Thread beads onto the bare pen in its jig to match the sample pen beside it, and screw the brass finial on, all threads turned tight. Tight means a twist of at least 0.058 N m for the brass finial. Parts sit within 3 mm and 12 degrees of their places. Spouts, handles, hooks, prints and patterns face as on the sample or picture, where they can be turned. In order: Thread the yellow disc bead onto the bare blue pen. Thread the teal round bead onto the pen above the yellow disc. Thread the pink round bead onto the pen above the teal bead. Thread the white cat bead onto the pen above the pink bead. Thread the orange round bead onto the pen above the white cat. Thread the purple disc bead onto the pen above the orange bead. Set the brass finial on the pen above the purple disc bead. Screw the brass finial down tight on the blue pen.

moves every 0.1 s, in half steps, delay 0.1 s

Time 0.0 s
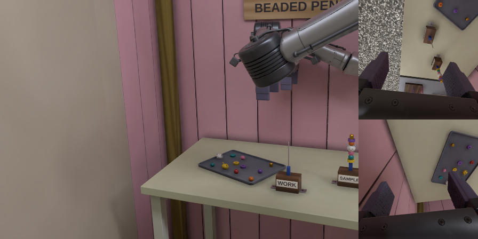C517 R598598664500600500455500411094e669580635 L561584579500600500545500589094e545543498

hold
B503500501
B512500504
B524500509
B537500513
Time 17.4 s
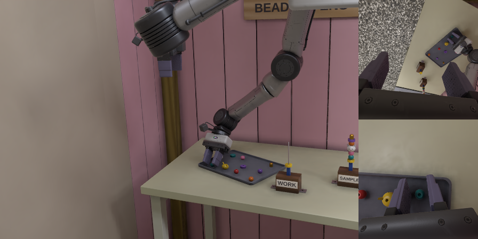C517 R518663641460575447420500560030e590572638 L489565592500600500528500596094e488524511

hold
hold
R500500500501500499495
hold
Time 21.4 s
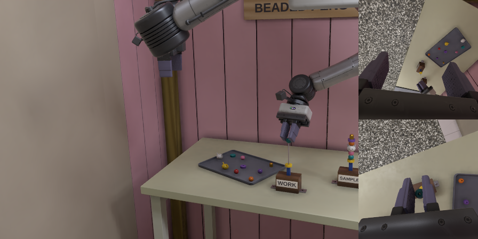C517 R577623585461576448420500560016e665547594 L489565592500600500528500596094e488524511

R500560500
R500568500
R500564500
R501548501
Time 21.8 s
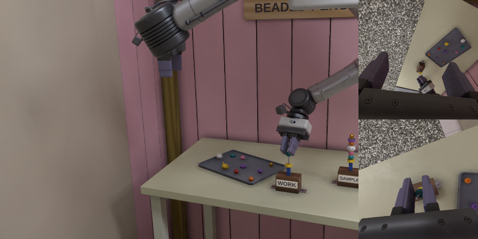C517 R577636585461575447420500560016e661552597 L489565592500600500528500596094e488524511

R500530500
hold
R500502500
hold
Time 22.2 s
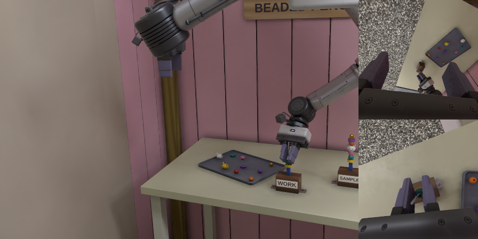C517 R577641585461576448420500560016e658554599 L489565592500600500528500596094e488524511

hold
R500502500500500500511
hold
hold
hold
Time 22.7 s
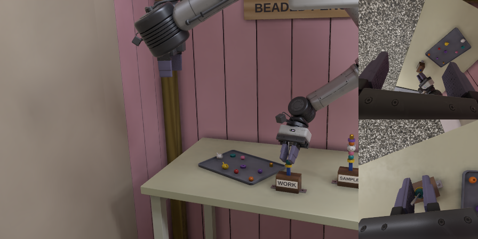C517 R577641585461576448420500560026e658555599 L489565592500600500528500596094e488524511

hold
hold
R507496507
R519490523
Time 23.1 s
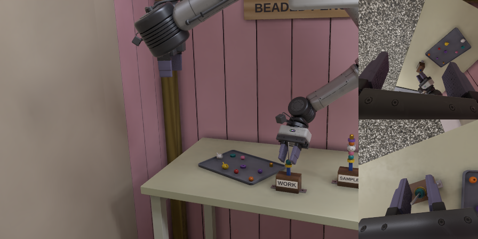C517 R577641585461575448420500560027e658554599 L489565592500600500528500596094e488524511

R527488549
R523488574
R499496589
R468508594
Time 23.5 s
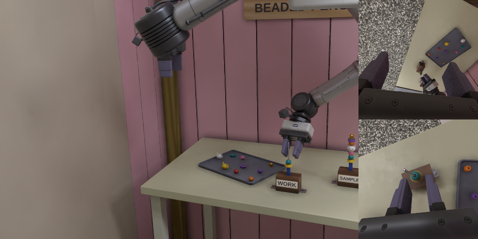C517 R582639597461576448420500560027e662554608 L489565592500600500528500596094e488524511

R443518595
R439522596
R441522594
R441522594
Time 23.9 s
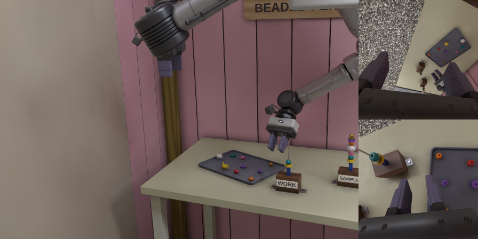C517 R571643617461575447420500560027e651562622 L489565592500600500528500596094e488524511

R439522596
R441522597
R443524595
R445530593
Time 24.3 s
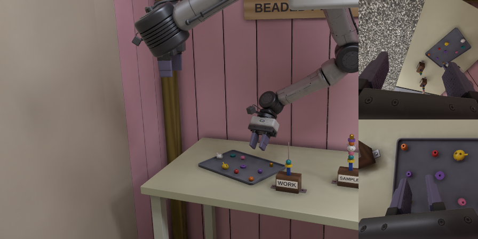C517 R558648638461575447420500560027e636568636 L489565592500600500528500596094e488524511

R454532582
R469530560
R485524534
R495512513
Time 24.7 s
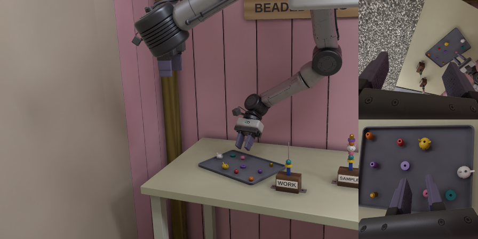C517 R549654653461575447420500560027e623570644 L489565593500600500528500596094e488524511

hold
hold
hold
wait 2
R501502499
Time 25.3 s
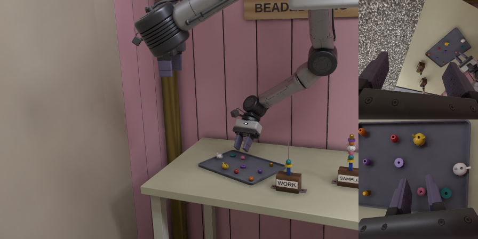C517 R549655654461576448420500560027e622570644 L489565592500600500528500596094e488524511

hold
hold
hold
R499518499
R499534499
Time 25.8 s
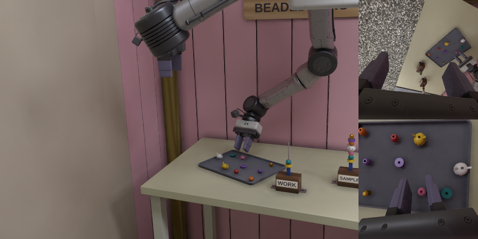C517 R549655654461576448420500560027e622570644 L489565592500600500528500596094e488524511

R499536499
R501528501
R500516503
R500506500
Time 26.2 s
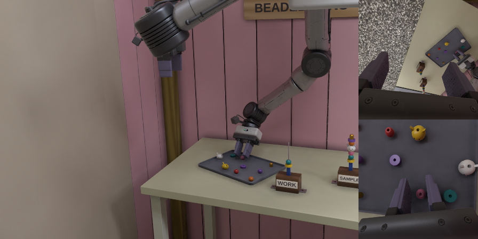C517 R549662654461575447420500560027e616571644 L489565592500600500528500596094e488524511

hold
hold
R500500500500500500486
hold
hold
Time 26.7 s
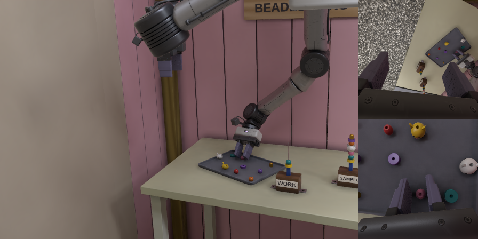C517 R549663654461575448420500560026e616571644 L489565592500600500528500596094e488524511

hold
R499496501
R500480500
R501462499500500500497
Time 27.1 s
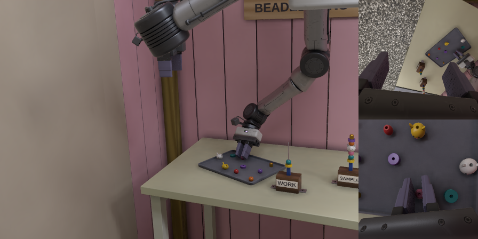C517 R549662654460575448420500560016e617571644 L489565592500600500528500596094e488524511

R509444486
R517434468
R529436443
R535442423
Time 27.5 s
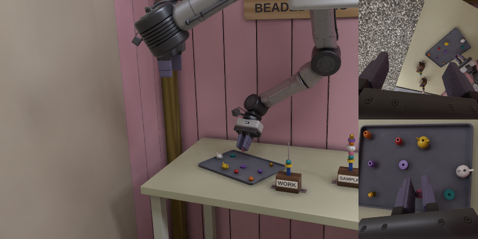C517 R551650649461576448420500560015e632568640 L489565592500600500528500596094e488524511

R539446413
R541446415
R541448415
R539448413
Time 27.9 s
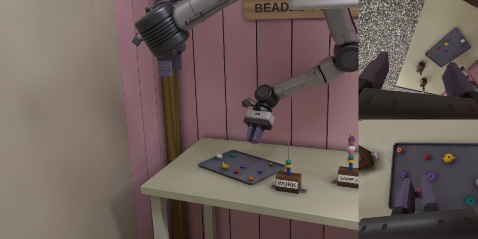C517 R560638632461576448420500560015e647564629 L489565592500600500528500596094e488524511

R539448413
R541446415
R541448415
R539452413
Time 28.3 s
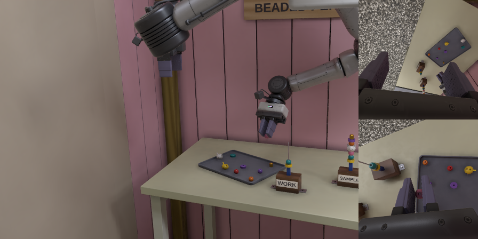C517 R568626614460576448420500560015e660556617 L489565592500600500528500596094e488524511

R541462412
R541474412
R535488426
R524498450
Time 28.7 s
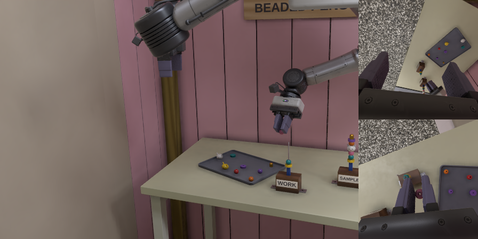C517 R577619595460576448420500560015e668548604 L489565592500600500528500596094e488524511

R513500476
R504500493
hold
hold
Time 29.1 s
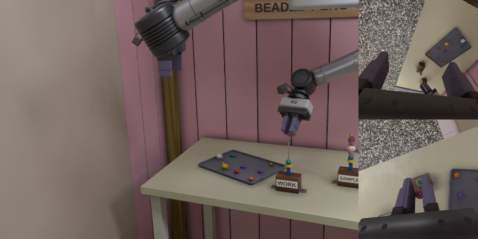C517 R579619590460575448420500560015e669546602 L489565592500600500528500596094e488524511

hold
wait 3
R496504490
R492506480
R490506471
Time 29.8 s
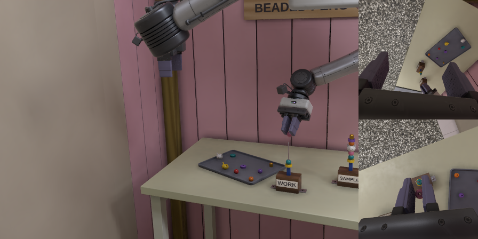C517 R579620590461575448420500560015e668546602 L489565593500600500528500596094e488524511

R492504474
R496504484
R497506494
R500506500
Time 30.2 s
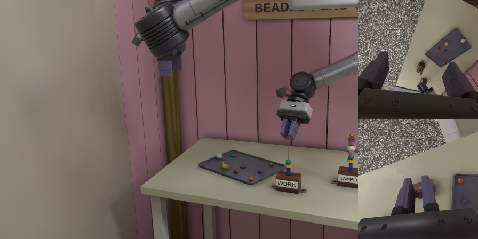C517 R577621585460575448420500560015e667547598 L489565592500600500528500596094e488524511

R500506500
R500510500
R499518501
R499534501
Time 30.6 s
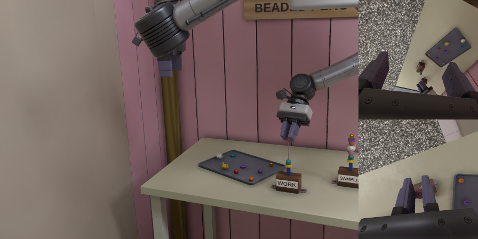C517 R577623585461575448420500560015e666548599 L489565592500600500528500596094e488524511

R500550500
R500556500
R500552500
R501540501
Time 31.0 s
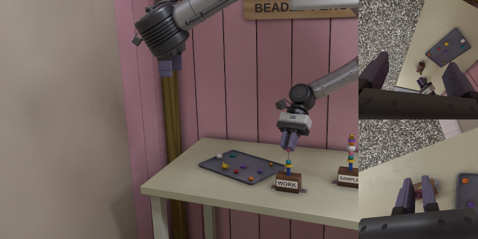C517 R577633585460575447420500560015e662552601 L489565592500600500528500596094e488524511

R501524501
R501510501
R500504500
hold
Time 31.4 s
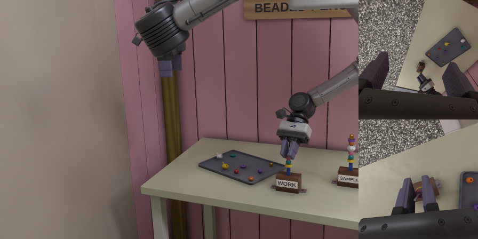C517 R577638585460575448420500560015e660553602 L489565592500600500528500596094e488524511

hold
hold
R500502500500500500520
hold
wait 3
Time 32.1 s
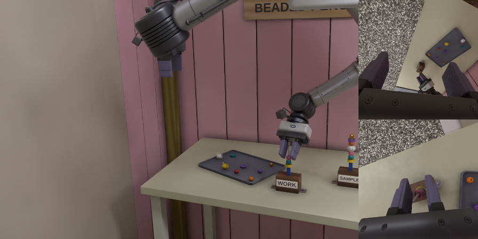C517 R577638585460575448420500560034e660554602 L489565592500600500528500596094e488524511

hold
R507496507
R518490522
R524488546503496497500
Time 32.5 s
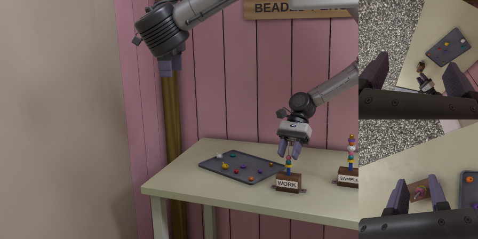C517 R579637587460575448420500560035e662553604 L489565592500600500528500596094e488524511

R522488567504488496500
R501496576509478495500
R469510575514468492500
R446520568519462491500
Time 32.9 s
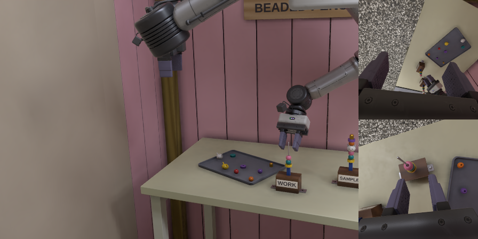C517 R579636602472580448412500547035e660556616 L489565592500600500528500596094e488524511

R440522565520460492500
R443522568520462492500
R443522568521462494500
R443522568523460495500
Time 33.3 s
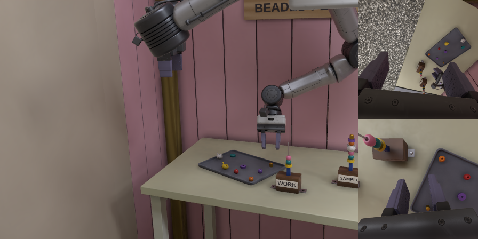C517 R566641616491589455402500520035e644565631 L489565592500600500528500596094e488524511

R443522568521460496500
R443522570521460499500
R443520570523460501500
R443520570521460502500
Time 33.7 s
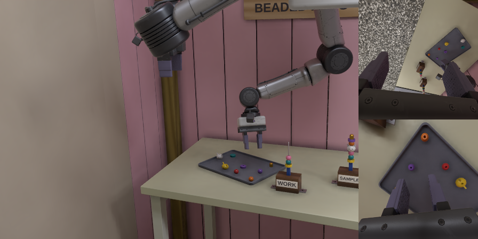C517 R554646631503595469400500490035e628569643 L489565592500600500528500596094e488524511

R441522569521460505500
R440522570522462506500
R441522569521462508500
R443524570520460509500
